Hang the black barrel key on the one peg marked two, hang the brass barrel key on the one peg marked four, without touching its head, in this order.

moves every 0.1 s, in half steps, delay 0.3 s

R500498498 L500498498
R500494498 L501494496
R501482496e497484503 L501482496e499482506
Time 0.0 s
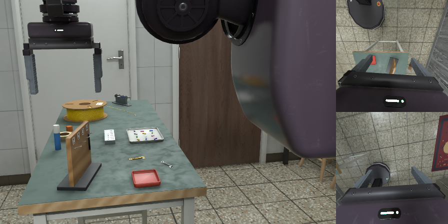C514 R629538494500600500599500512110e653456424 L449531412500600500401500488110e447442338

R501466496e497466503 L501466496e496464507
R500454498e495456503 L501454496e499456506
R503448497e493456503 L501448496e503456505
R501452496e495460503 L500452498e501458506
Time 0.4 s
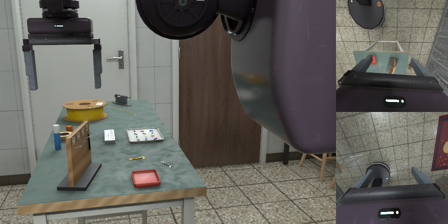C514 R629534494500600500599500512110e653452424 L449527412500600500401500488110e448437338

R500458498e495462505 L500458498e498460508
R500460498e495462505 L502460498e499460506
R500460498e495462505 L500460498e499460506
R501464496e497462503 L500464498e496460507
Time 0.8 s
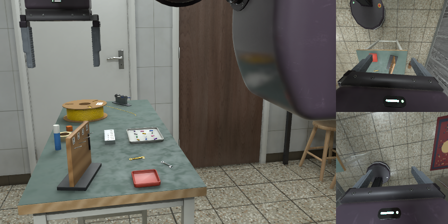C514 R629523494500600500599500512110e653442424 L449517412500600500401500488110e448428338

R501474496e499466506 L500474498e493464511
R501488496 L501488496
hold
hold
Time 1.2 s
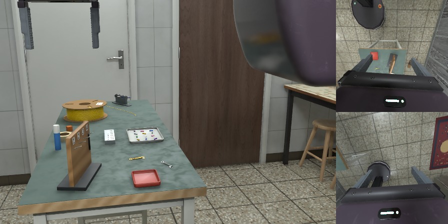C514 R629516494500600500599500512110e653434424 L449509412500600500401500488110e448419338

hold
hold
hold
L500498498502502500500
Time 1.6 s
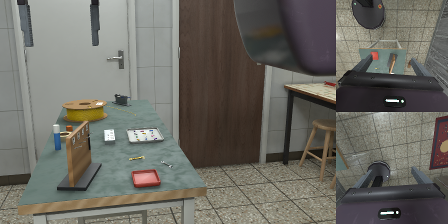C514 R629516494500600500599500512110e653434424 L449509412500600500401500488110e448419338

L499502504504506501500
L497506512506510499500
L496508520508516500500
L492512525510522500500e481516510
L491516531514526503500e475524509
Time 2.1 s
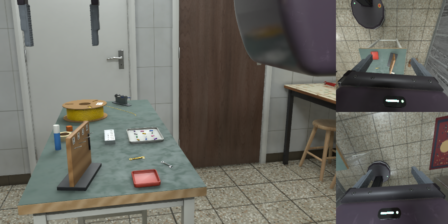C514 R629516493500600500599500512110e653433424 L448509413500600502400500491110e447420338

R500498498 L491518539518530504500e475528509
L489520547521534505500e473532508
L490520553523538507500e471536510
L489522557524540510500e471540512
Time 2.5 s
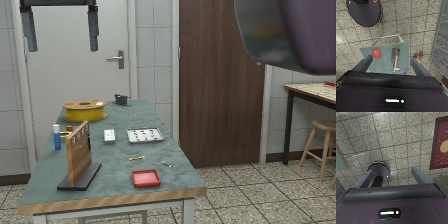C514 R629516494500600500599500512110e653433424 L447513420500599511400499510110e443425339

L490524561527540514500e471546512
L491524566529542517500e471550512
L490524570528544521500e469554518
L490524572529542525500e471560520
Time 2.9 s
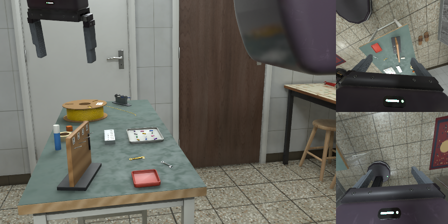C514 R629516494500600500599500512110e653433424 L444518433500596528408489538110e436433341

L492524572530540529500e473564519
L494522572529538533500e475570521
L496522571527534537500e477570528
L495524567524530540500e481574529
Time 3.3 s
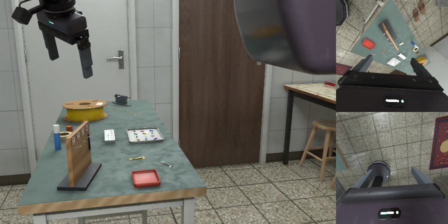C514 R629516494500600500599500512110e653433424 L442524449497587549429464560110e430446344

L498526561521528544500e485576531
L499526557516526547500e490576535
L503528550512520548500
L505530542507516549500
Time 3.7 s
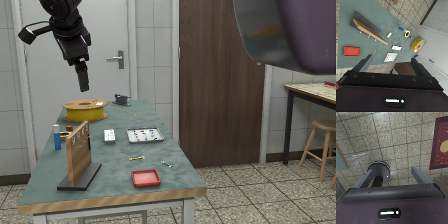C514 R629515494500600500599500512110e653433424 L440530465489574566460436566110e426461350

L508528537503514550500e504574538
L511528531497512549500
L517524526493508548500
L518526519489506547500
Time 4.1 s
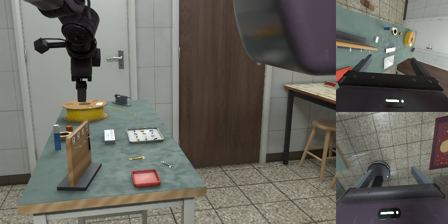C514 R629515494500600500599500512110e653433424 L440537477474563573497424564110e426477357

L520524513484504544500
L521524507481502541500e525560543
L524522501477502536500e528556541
L526520496474500533500e528550539
